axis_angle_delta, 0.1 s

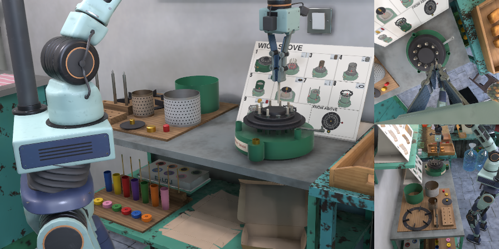R 594 34 1097, 1 0 -100, 41 -91 0, 5. Base. Camera -43 -1182 1408, 27 91 -31, 95 -30 -5

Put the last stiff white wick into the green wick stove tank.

position: 0.0 0.0 -0.5; rotation: -0.65 0.76 0.05 0.3; gripper: 0.0
base: 0.0 0.0 0.0
